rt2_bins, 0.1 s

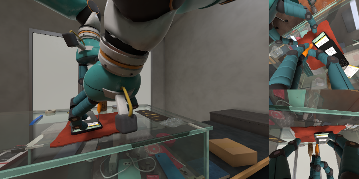R 420 -51 46, 71 9 -69, -12 99 0, 75, tips 0 -46 146, 12 46 146, -12 45 146. L 473 -27 103, -7 -8 -99, 55 83 -11, 0, tips 0 -7 136, 12 -22 155, -12 -16 156. Base. Head -22 0. Camera 191 -34 113, 92 -38 0, -38 -92 0

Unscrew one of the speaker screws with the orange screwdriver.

0 128 128 128 128 128 128 105 128 128 128 128 128 128 128 128 128 129 126 128 128 128 88 255 128 128 128 128 128 128 128 128 128 128 128 128 128 128
